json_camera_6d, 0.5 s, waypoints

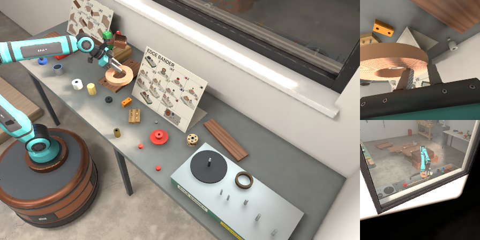R -330 -284 1508, 63 43 65, -12 -77 63, 28. Base. Camera 1175, 2 -63 -77
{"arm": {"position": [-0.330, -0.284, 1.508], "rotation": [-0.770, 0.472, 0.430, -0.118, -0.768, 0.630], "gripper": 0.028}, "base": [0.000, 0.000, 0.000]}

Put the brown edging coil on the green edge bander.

{"arm": {"position": [-0.330, -0.284, 1.508], "rotation": [-0.769, 0.474, 0.429, -0.119, -0.765, 0.633], "gripper": 0.019}, "base": [-0.061, -0.120, 0.002]}
